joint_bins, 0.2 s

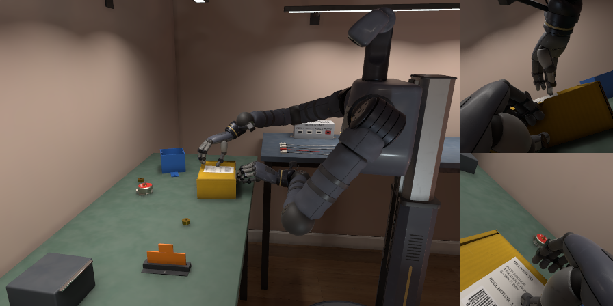R joints 64 45 -72 104 55 -38 30, 595 -74 99, 19 30 -94, 77 54 33, 45, tips 14 20 124, 21 80 125, 4 81 125, -12 81 122, -27 83 109. L joints 33 8 -90 101 120 94 -77, 470 -78 44, 84 -14 -53, -55 -24 -80, 18, tips 15 -31 125, 21 -63 125, 4 -64 126, -13 -64 122, -27 -65 110. Torso joints 686. Base. Camera 244 1116 501, 22 -93 -28, -97 -23 0

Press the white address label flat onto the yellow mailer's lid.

122 141 129 150 116 125 142 154 128 125 128 128 128 128 128 128 128 128 128 128 128 128 128 128 128 128 128 128 128 128 47 128 128 128 128 128 128 128 128 128 128 128 128 128 128 128 128 128 128 128
